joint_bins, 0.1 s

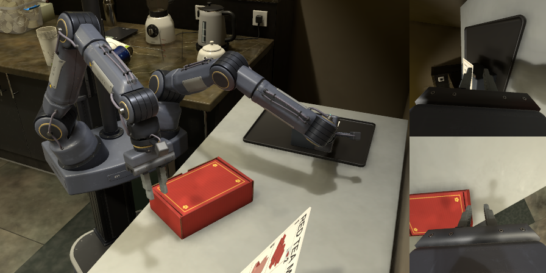R joints -51 41 -52 84 12 60 0, 534 -109 153, 17 1 -99, 4 -100 0, 28. L joints -2 64 -41 51 -41 81 22, 535 532 84, -40 76 -51, 24 -45 -86, 26. Torso joints 447. Base. Camera 1287 -464 796, -71 48 -51, 57 82 -3

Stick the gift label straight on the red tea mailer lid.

128 128 128 128 128 128 128 65 128 128 128 128 128 128 128 60 128 128 128 128
